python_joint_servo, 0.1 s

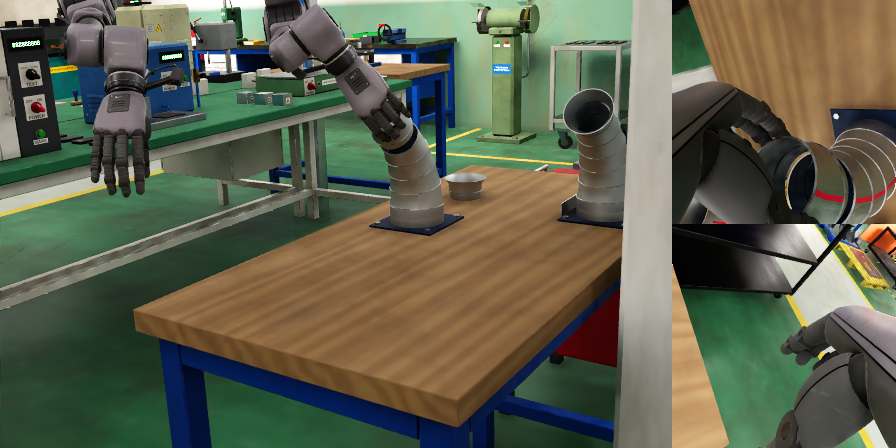R joints 30 -15 52 159 46 -167, 622 1 215, 0 0 -100, 100 0 0, 96, tips 15 -12 123, 26 105 124, 5 106 125, -16 106 122, -40 102 103. L joints -1 5 90 -31 -92 -8, 331 424 236, -63 52 -58, -77 -28 58, 67, tips 16 -6 125, 24 -86 125, 5 -89 126, -14 -84 122, -35 -81 110. Torso joints 786. Base. Camera 1898 245 485, -96 5 -28, 7 100 -5
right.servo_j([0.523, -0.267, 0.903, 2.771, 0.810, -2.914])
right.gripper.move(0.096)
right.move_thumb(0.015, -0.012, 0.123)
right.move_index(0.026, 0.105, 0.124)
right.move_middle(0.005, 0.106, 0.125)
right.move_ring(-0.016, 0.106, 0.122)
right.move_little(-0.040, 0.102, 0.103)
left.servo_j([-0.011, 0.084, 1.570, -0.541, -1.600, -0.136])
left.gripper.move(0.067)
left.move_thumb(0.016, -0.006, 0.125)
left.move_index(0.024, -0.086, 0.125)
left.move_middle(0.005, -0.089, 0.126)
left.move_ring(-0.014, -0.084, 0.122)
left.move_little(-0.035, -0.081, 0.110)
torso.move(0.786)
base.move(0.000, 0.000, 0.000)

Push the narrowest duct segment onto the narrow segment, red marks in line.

right.servo_j([0.525, -0.267, 0.900, 2.771, 0.809, -2.913])
left.servo_j([-0.011, 0.086, 1.575, -0.541, -1.603, -0.137])
left.gripper.move(0.052)
left.move_thumb(0.017, -0.039, 0.120)
left.move_index(0.023, -0.065, 0.123)
left.move_middle(0.005, -0.077, 0.123)
left.move_ring(-0.014, -0.079, 0.122)
left.move_little(-0.036, -0.081, 0.110)
